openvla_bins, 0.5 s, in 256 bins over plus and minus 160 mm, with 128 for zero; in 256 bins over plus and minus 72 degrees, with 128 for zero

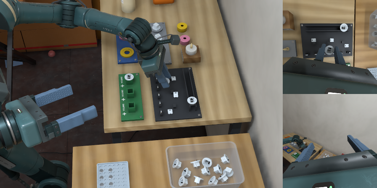R -120 14 884, 86 -35 37, 49 33 -81, 110. L 77 -45 1479, 41 65 64, -16 74 -65, 29. Base. Camera 1946, -3 -67 -75

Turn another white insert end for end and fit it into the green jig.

128 128 128 128 128 128 255 93 129 128 126 81 75 53 128 128 128
